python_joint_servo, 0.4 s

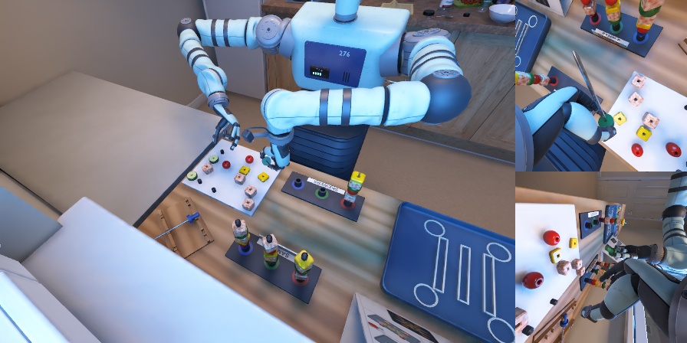R joints 52 89 -51 133 66 -26 -23, 474 -194 137, 75 4 -66, -1 100 5, 35, tips 13 7 104, 13 72 105, 5 36 62. L joints 105 35 -83 88 -103 95 -57, 477 -39 135, -17 -65 -74, -12 -73 67, 13, tips 13 -21 104, 13 -54 106, 6 -38 53. Torso joints 228. Base. Camera 857 199 634, -52 -38 -77, -51 86 -8
right.servo_j([0.913, 1.555, -0.898, 2.325, 1.144, -0.454, -0.393])
right.gripper.move(0.035)
right.move_thumb(0.013, 0.007, 0.104)
right.move_index(0.013, 0.072, 0.105)
right.move_middle(0.005, 0.036, 0.062)
left.servo_j([1.827, 0.615, -1.452, 1.540, -1.792, 1.650, -0.995])
left.gripper.move(0.013)
left.move_thumb(0.013, -0.021, 0.104)
left.move_index(0.013, -0.054, 0.106)
left.move_middle(0.006, -0.038, 0.053)
torso.move(0.228)
base.move(0.000, 0.000, 0.000)

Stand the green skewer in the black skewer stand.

right.servo_j([0.676, 1.429, -0.679, 2.269, 0.851, -0.647, 0.179])
right.move_thumb(0.013, 0.006, 0.104)
left.servo_j([1.937, 0.705, -1.617, 1.865, -2.037, 1.822, -0.567])
left.gripper.move(0.000)
left.move_thumb(0.014, -0.030, 0.102)
left.move_index(0.015, -0.043, 0.102)
